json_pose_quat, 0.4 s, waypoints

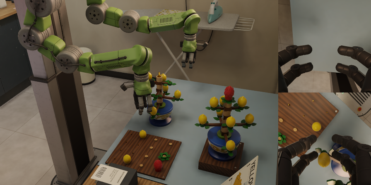R 439 -134 148, -1 0 -100, -63 78 0, 27, tips 19 -22 147, 18 21 146, -18 22 146, -18 -22 146. L 532 287 171, 0 0 -100, 8 -100 0, 42, tips 18 29 131, 18 -29 131, -18 -29 131, -18 29 131. Base. Camera 887 -1132 899, -36 77 -52, 92 39 -5
{"right": {"position": [0.439, -0.134, 0.148], "rotation": [0.003, 0.335, -0.942, -0.001], "gripper": 0.027, "thumb": [0.019, -0.022, 0.147], "index": [0.018, 0.021, 0.146], "middle": [-0.018, 0.022, 0.146], "ring": [-0.018, -0.022, 0.146]}, "left": {"position": [0.532, 0.287, 0.171], "rotation": [0.000, 0.999, 0.042, 0.001], "gripper": 0.042, "thumb": [0.018, 0.029, 0.131], "index": [0.018, -0.029, 0.131], "middle": [-0.018, -0.029, 0.131], "ring": [-0.018, 0.029, 0.131]}, "base": [0.000, 0.000, 0.000]}

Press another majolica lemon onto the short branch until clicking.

{"right": {"position": [0.443, -0.163, 0.077], "rotation": [0.001, 0.415, -0.910, 0.002], "index": [0.018, 0.022, 0.146]}, "left": {"thumb": [0.018, 0.028, 0.131]}}
